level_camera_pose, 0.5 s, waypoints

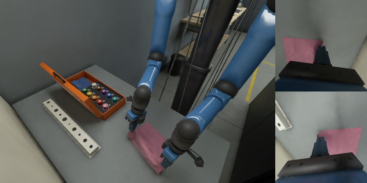R -5 623 376, -19 97 -18, 73 26 63, 2. L 143 614 200, -19 97 -16, -73 -25 -64, 1. Base. Camera 701, 3 69 73, 100 -4 0
R499656344481597482573526563002 L536654300481597484427475436001 B500500500

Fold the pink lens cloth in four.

R504659349475594478571533562000 L541659305476595479429468438000 B500501500
